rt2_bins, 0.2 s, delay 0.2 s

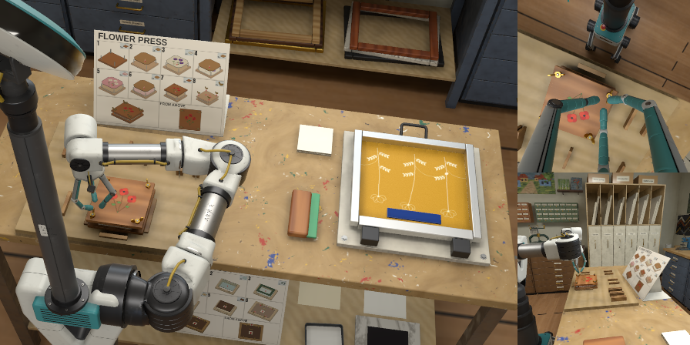R 425 91 108, -1 0 -100, 12 99 0, 18, tips 0 -16 199, 13 8 199, -14 7 199. Base. Camera -651 -411 1695, 62 3 -78, 12 -99 6

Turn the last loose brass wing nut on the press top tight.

0 126 102 128 129 128 208 229 128 128 128 128 128 128 128 128 128 128 128 128
